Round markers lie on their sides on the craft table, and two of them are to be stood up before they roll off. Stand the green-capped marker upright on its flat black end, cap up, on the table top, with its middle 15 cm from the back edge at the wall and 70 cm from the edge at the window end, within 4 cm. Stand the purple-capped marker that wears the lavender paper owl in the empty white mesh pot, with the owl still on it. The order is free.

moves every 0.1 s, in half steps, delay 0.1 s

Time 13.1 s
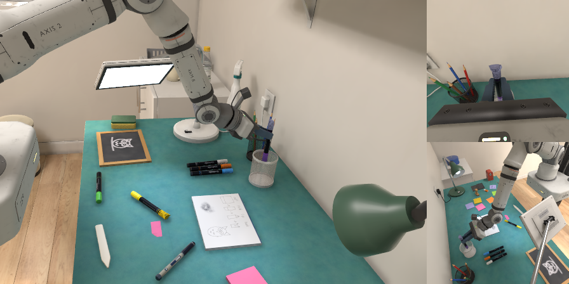C527 R553620493586542527530500404014e462518446

R500552500
R500538500
R498526499
R497518500
R500512500
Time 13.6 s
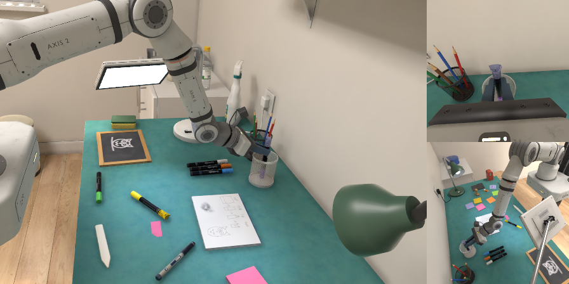C527 R553631493586542527530500405014e464525447

R500508500
R500506500
hold
hold
hold
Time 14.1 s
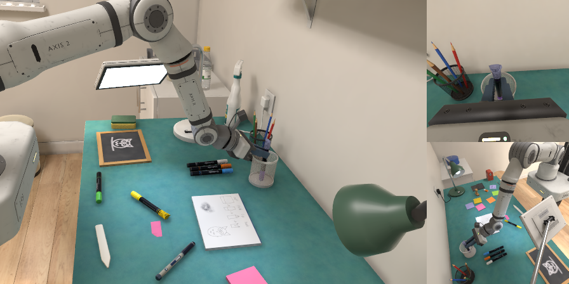C527 R553632493587542527530500405014e465527448

R500502500500500500520
hold
hold
hold
hold
hold
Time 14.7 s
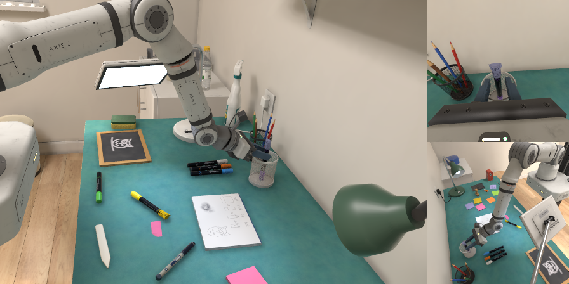C527 R553633493587542527530500405034e465527448

hold
hold
R494496498
R487492497
R477484493
R468480491
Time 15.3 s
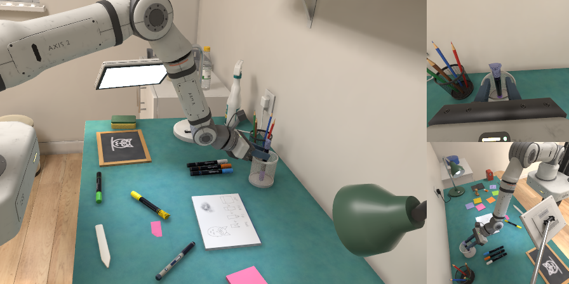C527 R552632493587542527530500405034e464526448

R454472486499498502500
R438468483497494503500
R422470479495486503500
R414478477488476505500
R412488479485470508500
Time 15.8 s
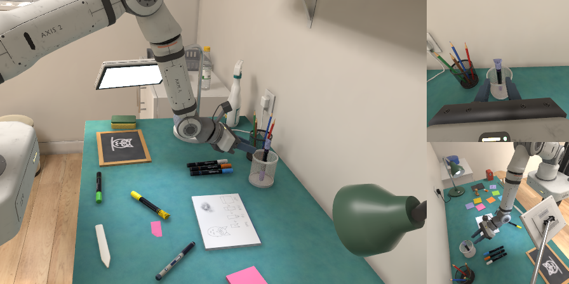C527 R538625489584544531535499406034e459513447

R415494479485468508500
R415498479485468508500
R417500480485466508494
R417502480484466510500
R416506477484466510500
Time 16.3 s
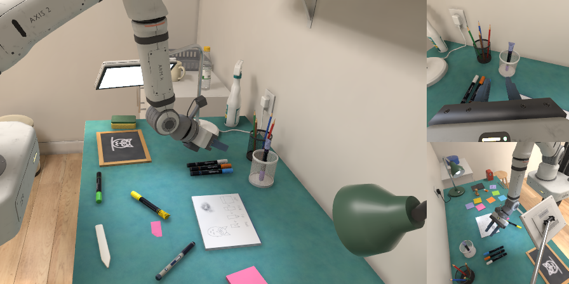C527 R514623483569555546561490421032e455500441

R415506479485466508500
R415506479485468508500
R416506477484468510500
R415506476485466511500
R415506476486466509500
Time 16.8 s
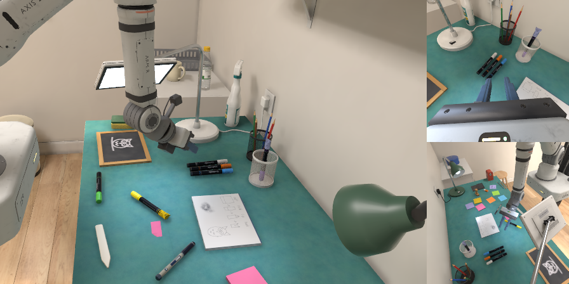C527 R489624476546569556584486448028e451490435

R414506477485466508500
R414508477484466510500
R415508476484466510500
R415510476485468508500
R414512477485468508500
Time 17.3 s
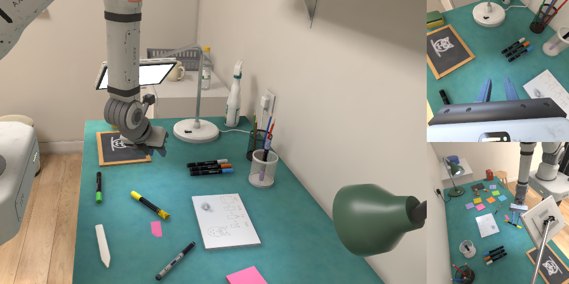C527 R468626470525579557596487476028e448486433

R414516477484466510500
R416518477484466510500
R416522477486468509500
R418528478486468509500
R425536482486472507500
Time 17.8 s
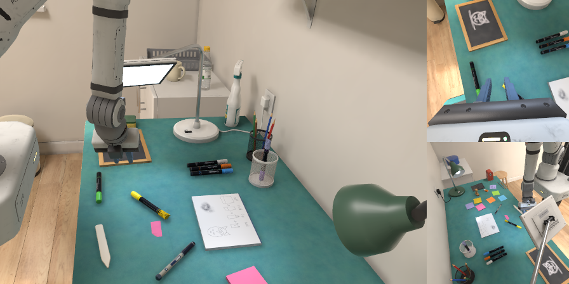C527 R445630464502587549600494507028e445485436

R435542489489478506500
R451544495493486505500
R470542500497492503500
R485532502
R495520503
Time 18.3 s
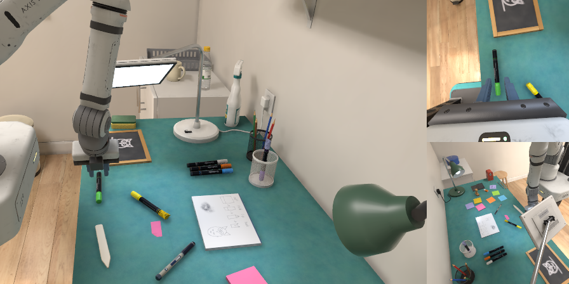C527 R429642461489591541597500526028e446497448

R499510502
R499506502
hold
R500500500
hold
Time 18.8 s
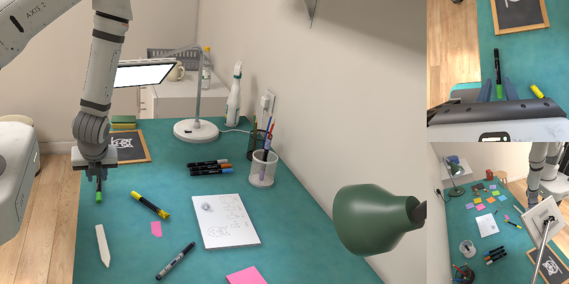C527 R429644462489591541597500526028e447499449

hold
hold
R500508500
R500516503
R500526506
R499532507
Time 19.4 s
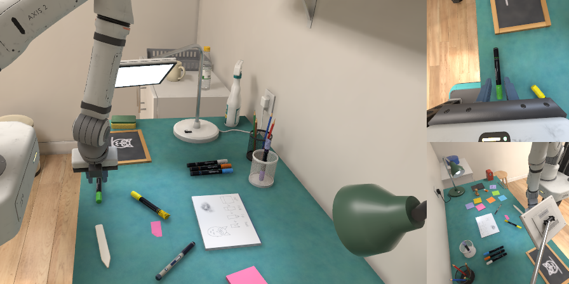C527 R429647462489591541597500525028e448502451

R498532506
R498530506
R499524504
R499518504
R499514504
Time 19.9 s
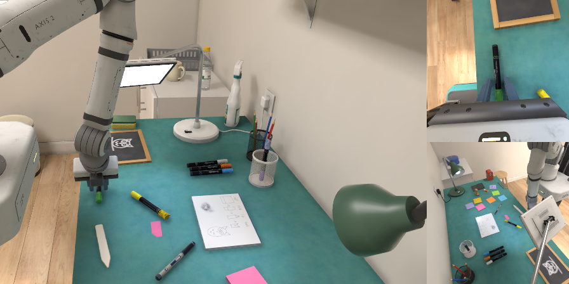C527 R429655464489591541597500526028e450511455

R499510502
hold
hold
R500500500500500500472
hold
hold
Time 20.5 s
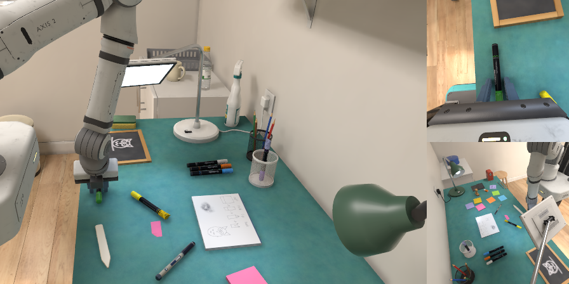C527 R428656464489590541597500525028e450512456

hold
hold
hold
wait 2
R500494500
R500484500
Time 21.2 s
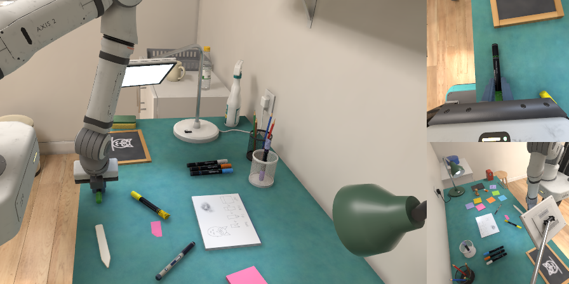C527 R428656464489591541597500526014e450512456

R500470500
R503456500
R517438499501498496500
R532422497502496491500
R549414493501488487500
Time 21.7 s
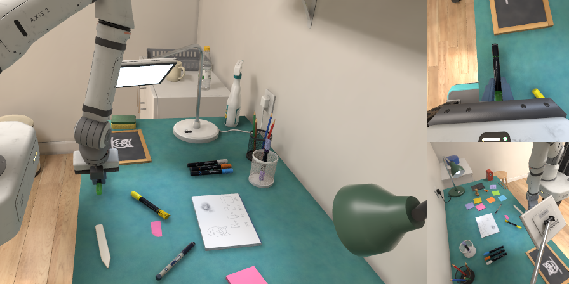C527 R431644464491590542596498526014e446496448

R565416490497480482500
R581430489493476478500
R593448488487476475500
R596464488483476474500
R596474488481478473500
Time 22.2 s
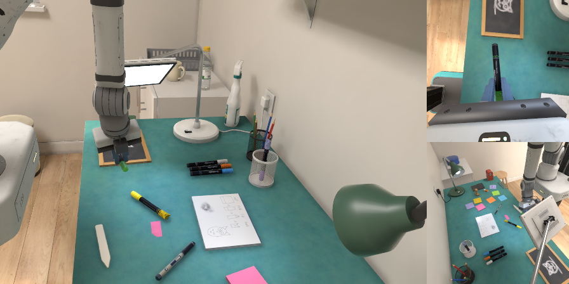C527 R451626461500594535588483545014e440478430

R594482487480478474500
R588486487480480477500
R569490491485486481500
R545494494488490487500
R534496495491492489500
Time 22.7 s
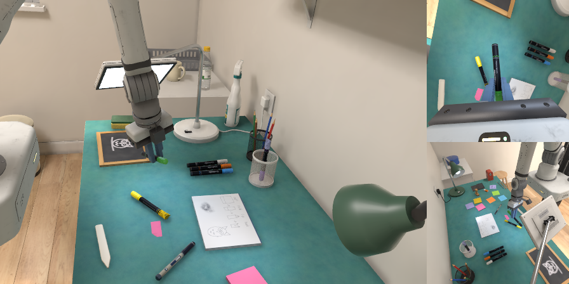C527 R473622458514597521574475563014e440477428

R534496495491494489500
R537496495491494489500
R549496493485490487500
R570494490480484480500
R583494488476484476500
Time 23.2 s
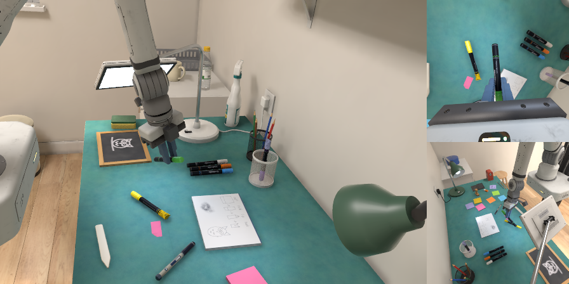C527 R484622456524596512565475572014e442479428

R587492489476484473500
R586492490476484473500
R584494489476484473500
R586494487476486473500
R586494490477486472500
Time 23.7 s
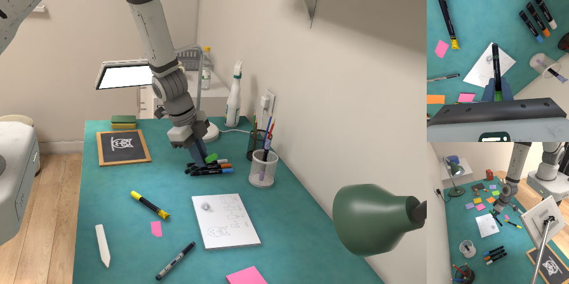C527 R505620453543590497549479585014e447483431

R586494490477486472500
R586494490477486472500
R586494490478486470500
R586494490478488470500
R586498490478488470500
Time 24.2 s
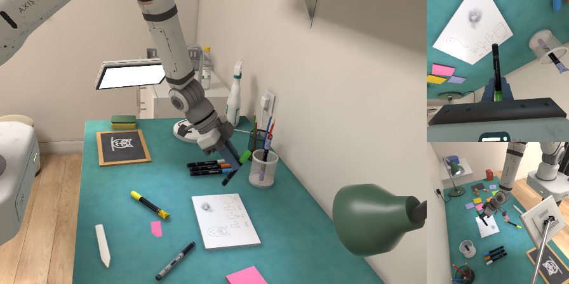C527 R528619450566574487533488594014e454492434

R586502490480488469500
R587510489481488467500
R586520490482490469500
R575532494489492477500
R558542495492496485500
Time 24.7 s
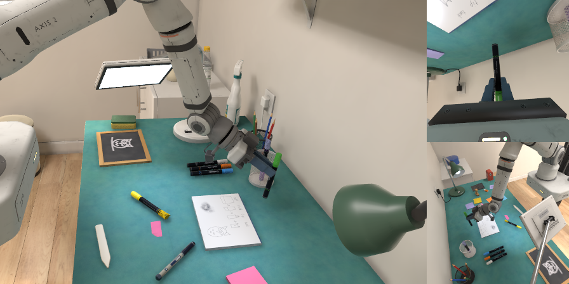C527 R554622448586548483520499598014e467513435

R537542495497500492500
R521536497
R510524498
R504516498
hold
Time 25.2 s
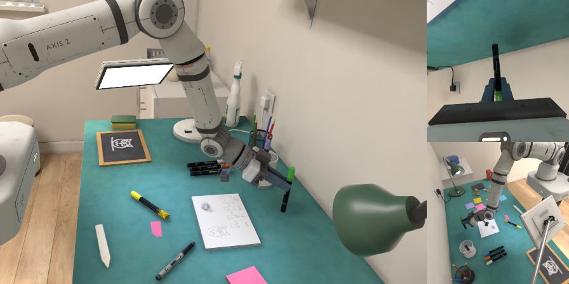C527 R562631447588543482520500598014e472523435

hold
hold
R500504500
R500510500
R500516500
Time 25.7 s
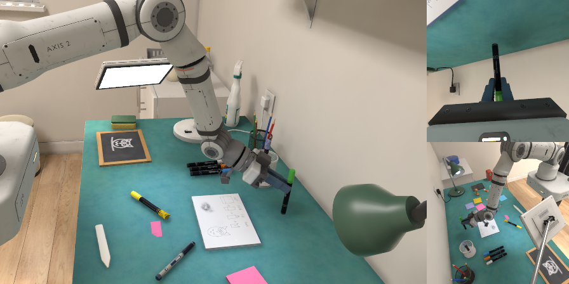C527 R562632447588543482520500598014e472524435

R500518500
R500516500
R500514500
R500512500
R500510500
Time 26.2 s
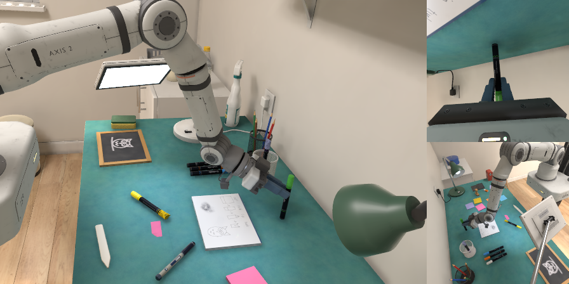C527 R562637447588543482520500598014e473527436

hold
R500508500500500503500
hold
hold
R498506499
R498504499502500501520
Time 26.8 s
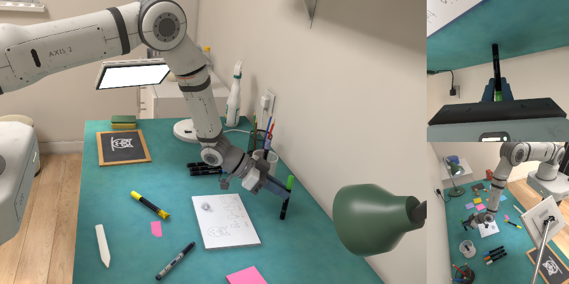C527 R562637447588543482520500598014e473528436

hold
hold
R500502500
hold
hold
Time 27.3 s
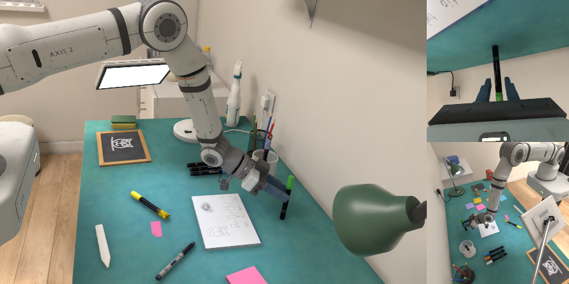C527 R562637447588544482520500598034e473528436

hold
R496496502
R490492502500500500536
R483488504
R475486504
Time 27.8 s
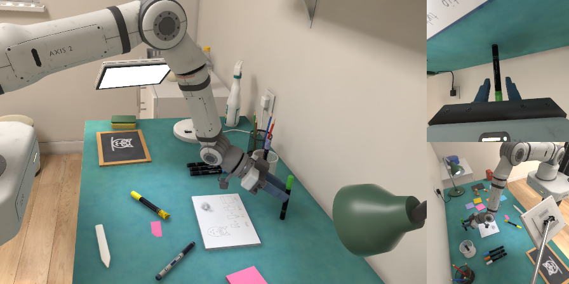C527 R561637447588544482520500598034e473527436

R465478507
R458466508
R451450510
R448440510
R452436509
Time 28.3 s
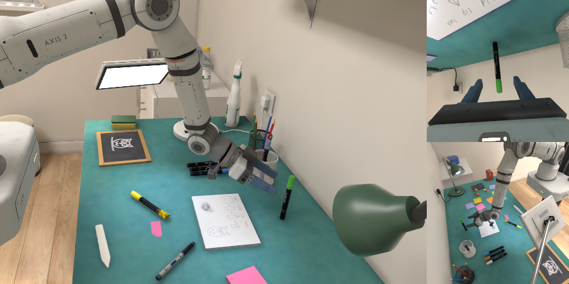C527 R550627449588544482520500598070e465514439

R462442507
R475456504
R485472502
R493488502
R497496500
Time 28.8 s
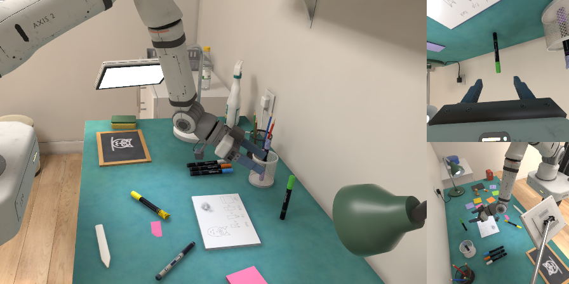C527 R542615451588544482520500598070e460504439

hold
hold
hold
hold
hold
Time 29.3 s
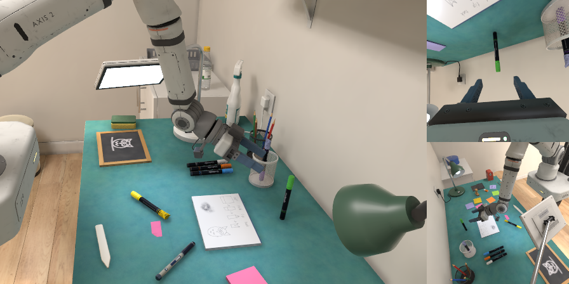C527 R542615451588544482520500598070e459504439

hold
hold
hold
hold
hold
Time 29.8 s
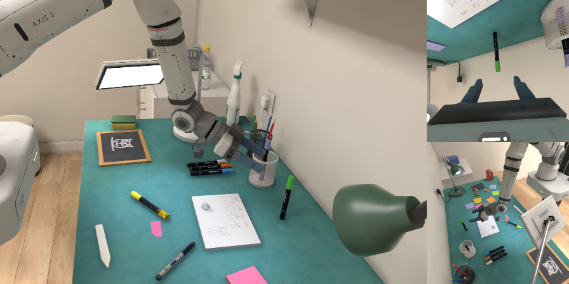C527 R542615451588544482520500598070e459504439

hold
hold
hold
hold
hold
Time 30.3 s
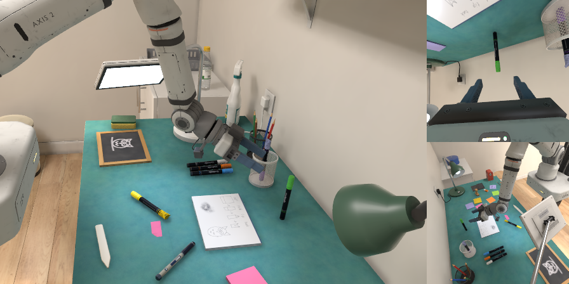C527 R542615451588544482520500598070e459504439

hold
hold
hold
hold
hold
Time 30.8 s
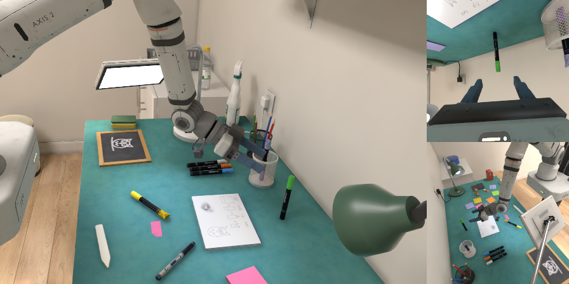C527 R542615451588544482520500598070e459504439

hold
hold
hold
hold
hold
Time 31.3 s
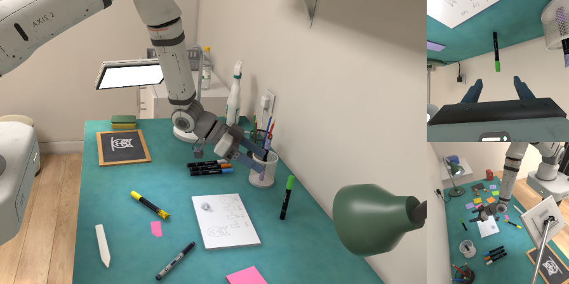C527 R542615451588544482520500598070e459504439

done
